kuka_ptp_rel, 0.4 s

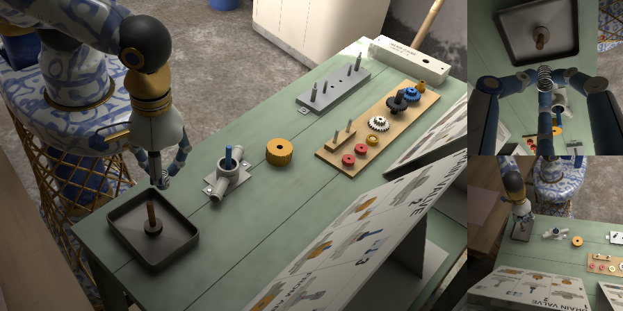R joints 65 42 84 111 -45 70 -107, 462 -26 136, 1 1 -100, -80 60 0, 19, tips 0 -18 146, 15 9 146, -15 8 147. Torso joints 483. Camera 937 -275 717, -53 46 -71, 63 78 3

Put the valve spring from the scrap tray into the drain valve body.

PTP_REL {A1 -13.49, A2 -2.84, A3 -1.68, A4 0.45, A5 2.50, A6 -1.97, A7 11.63}
GRIP(4.8)
